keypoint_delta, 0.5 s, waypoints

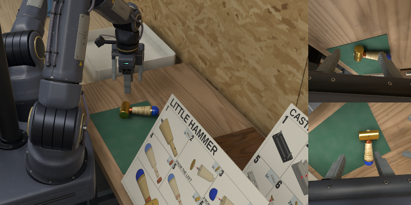R -67 772 1234, 1 100 0, 5 0 100, 59. L -79 828 1364, -2 86 -50, 100 0 -5, 80. Base. Camera 917, 1 56 83, 100 -2 0

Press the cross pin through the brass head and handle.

R500499500499500478501500520 L500500500 B500500500
